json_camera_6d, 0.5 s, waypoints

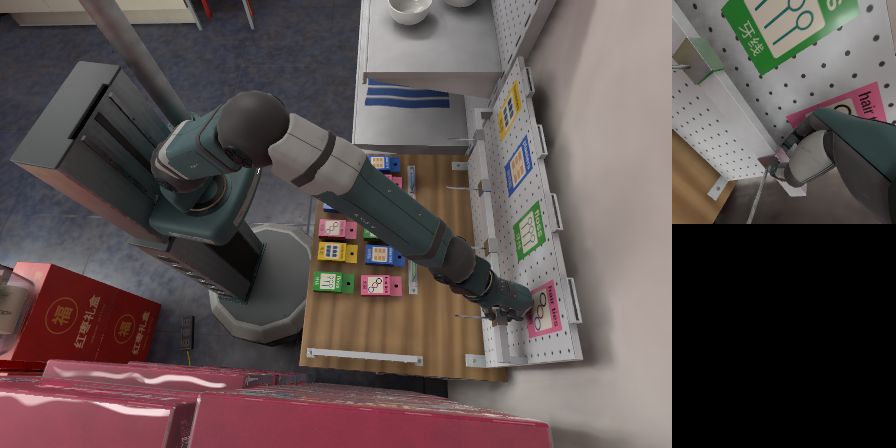R 330 185 696, 16 68 72, 98 -1 -21, 7, tips 17 32 123, 16 62 125, 7 45 63. Base. Camera 981, -7 -41 -91
{"arm": {"position": [0.330, 0.185, 0.696], "rotation": [0.133, -0.736, 0.664, 0.978, -0.009, -0.206], "gripper": 0.007, "thumb": [0.017, 0.032, 0.123], "index": [0.016, 0.062, 0.125], "middle": [0.007, 0.045, 0.063]}, "base": [0.000, 0.000, 0.000]}

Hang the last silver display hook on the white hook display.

{"arm": {"position": [0.324, 0.180, 0.681], "rotation": [0.142, -0.728, 0.671, 0.973, -0.023, -0.231], "gripper": 0.022, "thumb": [0.016, 0.018, 0.123], "index": [0.015, 0.075, 0.125], "middle": [0.007, 0.043, 0.066]}, "base": [0.000, 0.000, 0.000]}
